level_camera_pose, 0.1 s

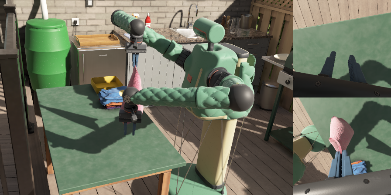R -28 579 1607, 0 100 0, -97 0 -22, 3. L -32 844 1318, 0 100 0, -100 0 -1, 30. Base. Camera 1856, 3 44 90, 100 -7 0
R493645652500600500403500478003 L492711579500600500400500499030 B500500500

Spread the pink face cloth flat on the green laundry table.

R501645647500600500402500481002 L485711575499600500400499492030
